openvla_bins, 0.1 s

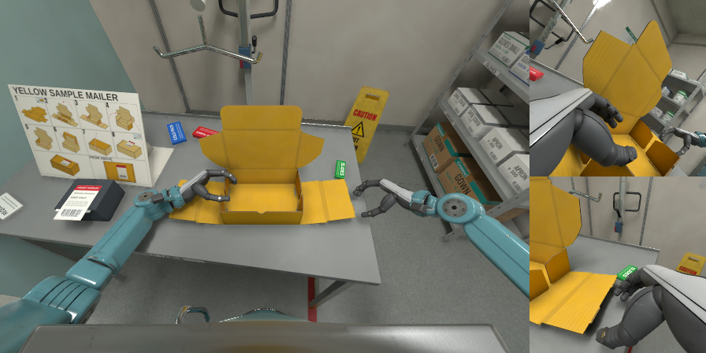R 295 80 632, -61 49 62, -1 -79 61, 60, tips 15 9 124, 21 84 125, 4 84 125. L -106 36 616, 97 26 -3, -24 84 -49, 46, tips 15 -16 125, 21 -77 126, 4 -77 126. Base. Head 0 52. Camera 1452, 0 -62 -79

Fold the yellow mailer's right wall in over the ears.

128 130 130 127 128 128 160 128 128 128 128 128 128 128 128 128 128 128 128 128 128 128 125 128 128 128 128 128 128 128 128 128 128 128 128 128 128
